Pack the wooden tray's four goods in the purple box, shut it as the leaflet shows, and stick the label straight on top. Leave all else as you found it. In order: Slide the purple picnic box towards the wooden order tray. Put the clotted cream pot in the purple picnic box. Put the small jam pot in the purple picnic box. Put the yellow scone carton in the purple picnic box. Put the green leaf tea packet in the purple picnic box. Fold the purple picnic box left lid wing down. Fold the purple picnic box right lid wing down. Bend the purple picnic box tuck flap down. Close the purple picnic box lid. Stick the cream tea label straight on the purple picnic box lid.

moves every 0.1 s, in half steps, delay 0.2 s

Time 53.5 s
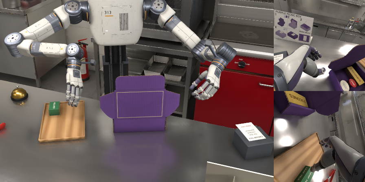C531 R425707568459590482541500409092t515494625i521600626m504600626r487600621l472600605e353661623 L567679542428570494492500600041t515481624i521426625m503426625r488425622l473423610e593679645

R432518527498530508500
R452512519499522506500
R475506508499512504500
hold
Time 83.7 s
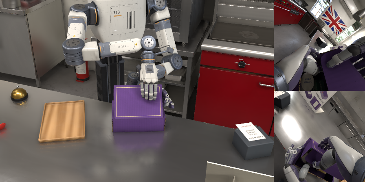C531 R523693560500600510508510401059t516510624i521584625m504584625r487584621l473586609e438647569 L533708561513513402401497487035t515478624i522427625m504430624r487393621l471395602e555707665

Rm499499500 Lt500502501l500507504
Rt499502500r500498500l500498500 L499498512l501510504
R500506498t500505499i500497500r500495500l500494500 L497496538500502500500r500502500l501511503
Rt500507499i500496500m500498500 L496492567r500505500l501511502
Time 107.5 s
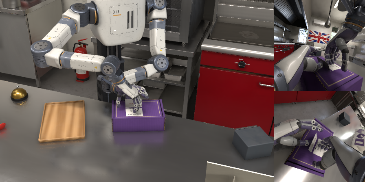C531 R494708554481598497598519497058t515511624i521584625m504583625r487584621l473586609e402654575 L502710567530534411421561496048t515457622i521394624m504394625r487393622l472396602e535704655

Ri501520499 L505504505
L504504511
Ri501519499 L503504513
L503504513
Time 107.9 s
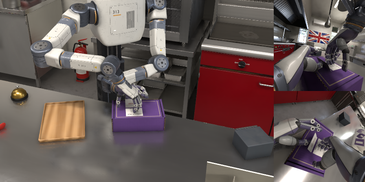C531 R494708555481598497598519497058t515511624i521584625m504584625r487584621l473586609e402654575 L502710569530534411421561496048t515457622i521395624m504394625r487393622l472396602e536705656

L505504515
L504506517e505514524
L504506519e502518527
Re515504495 L504504511e499512520
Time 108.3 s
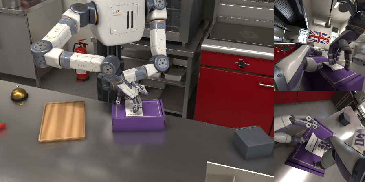C531 R494708555481598498598519497058t515511624i521584626m504584626r487584621l473586609e402654575 L501710573530534411421561496048t515457622i521394624m504394625r487393622l472396602e537707659

Le500504508
Rm501512501
Ri501519498
hold
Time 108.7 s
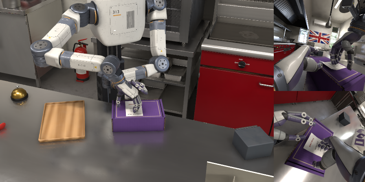C531 R494708555481598498598519497058t515511624i521584626m504584626r487584621l473586609e402653575 L501710576530534411421561496048t515457622i521394624m504394625r487393622l472396602e536708662

R500536502i501518498 L506500499t500527503i500515502m500516500r500516500l500512506
R499514504 L512490517t501541502i500511501m500512500r500512500l500508504
R499494504 L521478534502502499500t501537501
R503486503m500508502 L537468544504504491500t498531498i500500499e545516544
R501484513i500495501m500506501 L550462547508506483500t495525497e551520562
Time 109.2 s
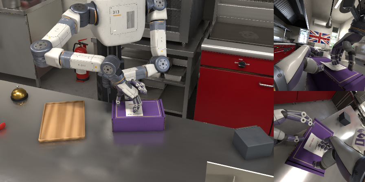C531 R494708555479598498598521497065t515511624i521594625m504588626r487584621l473586609e402652575 L503708579530534411421561496059t519480625i521406626m504406625r487405622l472405607e540709664

R497492549i499485502m499500500 L562462533510508474500t495517497e565512557
R494504568i499484501m500492499 L567466514511510470500t496509498
R497528549m500490498 L572470501512510466500t498499500
R501540515i500496500 L571472496512510468500t500492502
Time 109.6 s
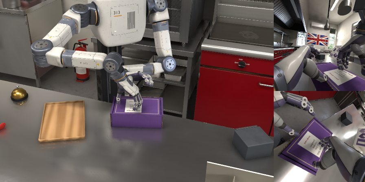C531 R494706563476597499597524498064t515510624i521587625m504592627r487584621l473586609e401652575 L515700586531536412432573506090t514510622i521406625m504406625r487405622l473407608e553711674

R502530499m500496499 L573474497512510468500t501491502
R494516499 L570474498514510468500e592460518
R492496498 L568474498514510468500e590454518
R500482498i500503501m500501501 L561476496511510472500e580454519
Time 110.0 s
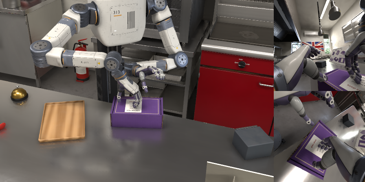C531 R495708565478598498598522498056t515510624i521580625m504582625r487584621l473586609e400653575 L528694586533537413448584516082t514503624i521406625m504406625r487405622l473407608e571705677

R527482500 L548482499509508478500
R542498504 L534486502506504485500
R530524503i500499500 L518494502502502492500
R510538500
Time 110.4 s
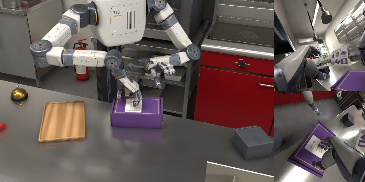C531 R497706565476597499597524498058t515511624i521584626m504584626r487584621l473586609e405653574 L539690586534538414466590526081t514501624i521406625m504406625r487405622l473407608e585697681

R499528498
R492518498i500503500
R492496498i500504500e499490498
R495482486m500502500e501480494
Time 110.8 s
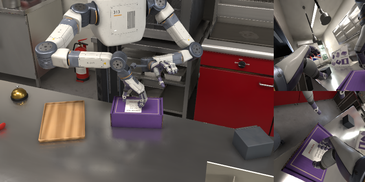C531 R500708565478598499598522498056t515511624i521581625m504582625r487584621l473586609e406654574 L541689586534537414468591526081t514501624i521406625m504406625r487405622l473407608e585697681

R500482451i500502500
R502498431i501500500
R502524449i500499500m500499500
R502536482m500499500
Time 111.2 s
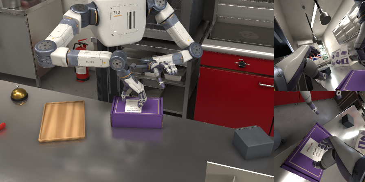C531 R500706559476597499597524498059t515511624i521584625m504584625r487584621l473586609e408652573 L541689586534537414468591526081t514501624i521406625m504406625r487405622l473407608e585697681

R500528498
R494518501i499503501m500502501
R492498498i499505501m500503501
R480482497m500503501
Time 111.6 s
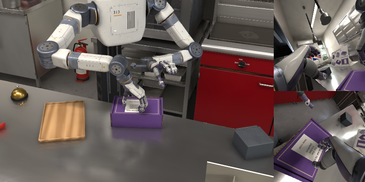C531 R501708555478598499598522498055t515511624i521580625m504581625r487584621l473586609e409653573 L541689587534537414468591526081t514501624i521406625m504406625r487405622l473407608e585697681

R442484494i500504500m500502500
R417498496i501500500m500501500
R436524499m500499500
R477536503i500498500
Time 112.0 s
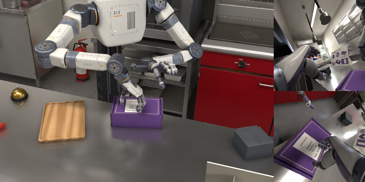C531 R493706554476597499597524498059t515511624i521585626m504584625r487584621l473586609e400651575 L541690585534537414468591526081t514501624i521406625m504406625r487405622l473407608e585697681

R500528500
R498520500
R494500499m500502500
R491484510i500504501m500503501e499486498
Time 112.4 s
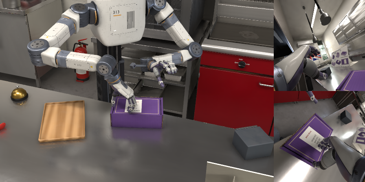C531 R489708554479598498598521498055t515511624i521580625m504581625r487584621l473586609e398652576 L541689586534537414468591526081t515501624i521406625m504406625r487405622l473407608e585697681

R493484546m500502500e489484502
R497498571
R500522553i500499500m500500499
R501536521m500499500
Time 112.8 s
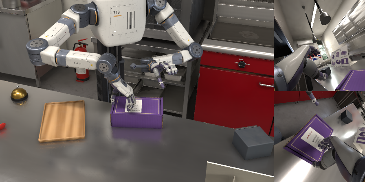C531 R487706560476597499597524498058t515511624i521584626m504584625r487584621l473586609e395650577 L541690585534537414468591526081t515501624i521406625m504406625r487405622l473407608e585697681

R500528500
R494518499
R492496498i501504500m500501501
R489470495i501505500m500501501
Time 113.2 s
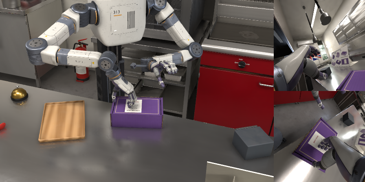C531 R488708565478598498598522498056t515511624i520580625m504582625r487584621l473586609e395652578 L541689586534537414468591526081t515501624i521406625m504406625r487405622l473407608e585697681

R479440487
R462422477i500501500
R446420467i500499500
R438430460
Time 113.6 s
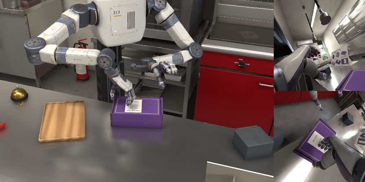C531 R485701563476597499597524498058t515511624i521585625m504584626r487584621l473586609e392647578 L541689586534537414468591526081t515501624i521406625m504406625r487405622l473407608e585697681

R435438456
R440444459
R454456468
R468468480
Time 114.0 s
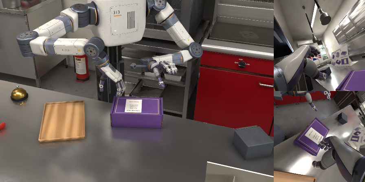C531 R471685554476597499597524498058t515511624i521584625m504584626r487584621l473586609e384642582 L541689586534537414468591526081t515501624i521406625m504406625r487405622l473407608e585697681

R484484490
Re500490500
hold
hold
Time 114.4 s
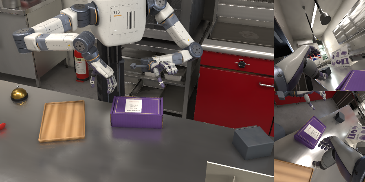C531 R467681551476597499597524498058t515511624i521584625m504584626r487584621l473586609e382640583 L541689586534537414468591526081t515501624i521406625m504406625r487405622l473407608e585696681

hold
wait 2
L497498503
L497496505
L497496505
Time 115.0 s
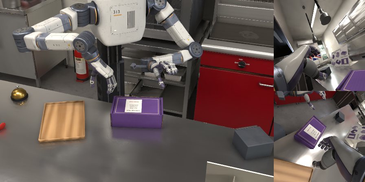C531 R467681551476597499597524498058t515511624i521584625m504584626r487584621l473586609e382640583 L541689586534537414468591526081t514501624i521406625m504406625r487405622l473407608e585696681

hold
hold
R515514514500502500500
R531528532500504500500
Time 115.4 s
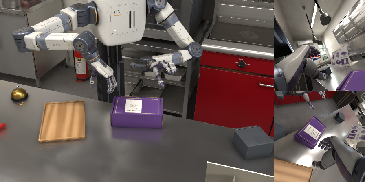C531 R467681551476597499597524498058t515511624i521584625m504584626r487584621l473586609e382640583 L540689587534537414468591526081t515501624i521406625m504406625r487405622l473407608e585696682

R549542551500506500500
R560548560500508500500
R565554565500508500500
R565556565500508500500
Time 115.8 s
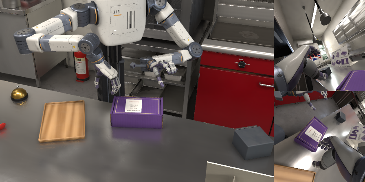C531 R474687558476597500597524495058t515511624i521584625m504584626r487584621l473586609e385643581 L540689587534537414468591526081t515501624i521406625m504406625r487405622l473407608e585696682

R558556559500508500500e538522480
R548556550500506500500
R528550527500504498500 L500500500
R509548513
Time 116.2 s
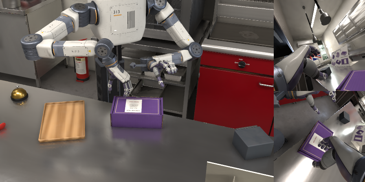C531 R486698571475597501596525489058t515511624i521584625m504584626r487584621l473586609e394648577 L540689587534537414468591526081t515501624i521406625m504406625r487405622l473407608e585697681

R500548500
R498548500
R500532500
R496518501m500502500
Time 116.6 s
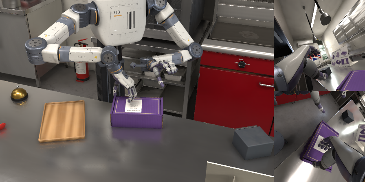C531 R489708574476597502596524488057t515511624i521583625m504583625r487584621l473586609e395652578 L540689587534537414468591526081t515501624i521406625m504406625r487405622l473407608e585697681

R494498501i500503501m500504500
R500480498i500504501
R540478497
R575490497
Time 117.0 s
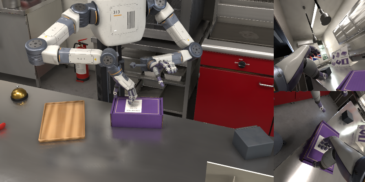C531 R489708574477597502597523488058t515511624i521584626m504584625r487584621l473586609e395652578 L540689587534537414468591526081t515501624i521406625m504406625r487405622l473407608e585697681

R564518501i500499500
R527536498m500499501
R502530499
R492518500500500502500
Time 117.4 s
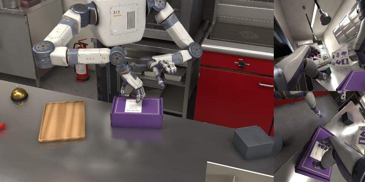C531 R500708573476597502596524488058t515511624i521583625m504584625r487584621l473586609e406654574 L541689587534537414467591526081t515501624i521406625m504406625r487405622l473407608e585697681

R492498500i500504500m500502501e501486496 L499502498
R490474498i500504500e497476495
R480444491
R462420487i501500500
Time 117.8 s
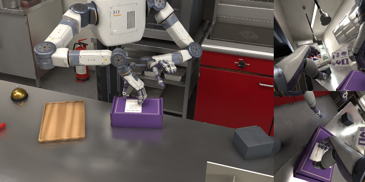C531 R500708573477597501597523488058t515511624i521583625m504583626r487584621l473586609e405652574 L540689587534537414468591526081t515501624i521406625m504406625r487405622l473407608e585697681

R439420479i500499500
R428430475
R425436470
R431442471
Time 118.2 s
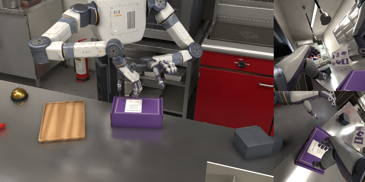C531 R491693570476597501596524488058t515511624i521584625m504584626r487584621l473586609e395645576 L540689587534537414468591526081t515501624i521406625m504406625r487405622l473407608e585697682

R444452476
R462466485
R479482493
hold
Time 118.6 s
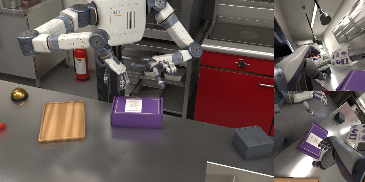C531 R478682565476597501596524488058t515511624i521583625m504584626r487584621l473586609e386641581 L540689587534537414468591526081t515501624i521406625m504406625r487405622l473407608e585697682

hold
hold
hold
R500500500
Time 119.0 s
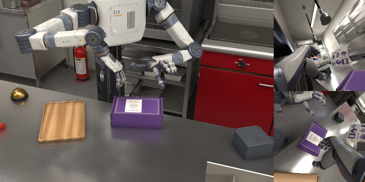C531 R476681564476597501596524488058t515511624i521583625m504584626r487584621l473586609e385640581 L540689587534537414468591526081t515501624i521406625m504406625r487405622l473407608e585697682

hold
hold
hold
hold
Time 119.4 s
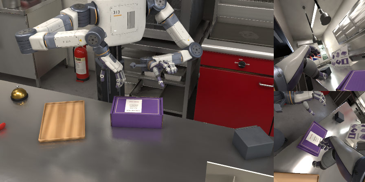C531 R476681564476597502596524488058t515511624i521583625m504584626r487584621l473586609e385640581 L540689587534537414468591526081t515501624i521406625m504406625r487405622l473407608e585697682

hold
hold
hold
hold
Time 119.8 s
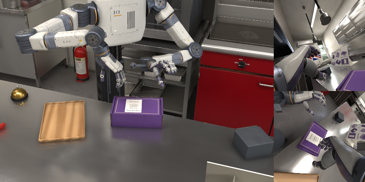C531 R476681564476597502596524488058t515511624i521583625m504584626r487584621l473586609e385640581 L540689587534537414468591526081t515501624i521406625m504406625r487405622l473407608e585697682

done
